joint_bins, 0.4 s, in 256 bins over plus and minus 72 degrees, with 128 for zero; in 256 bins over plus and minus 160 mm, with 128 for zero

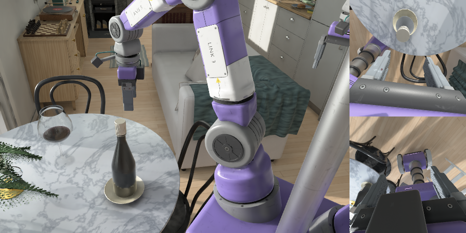R joints -45 33 -12 74 -10 84 36, 427 45 526, 0 0 -100, 0 -100 0, 94. L joints 96 -6 15 112 -2 54 -135, 87 542 395, 1 0 -100, 82 58 1, 70. Torso joints 343. Camera -471 19 835, 71 45 -55, 56 -83 4

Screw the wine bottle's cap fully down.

128 128 128 128 128 128 128 255 127 126 129 128 128 130 131 191 128
